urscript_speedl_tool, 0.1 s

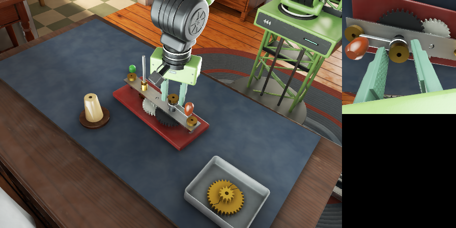R 31 509 529, 0 100 0, -95 0 32, 36. Camera 606, 4 73 69, 100 -5 0

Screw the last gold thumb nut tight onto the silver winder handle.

speedl(in_tool([0.002, -0.002, 0.005, 0.00, -0.01, -1.51]), a=5)
rq_move(153)
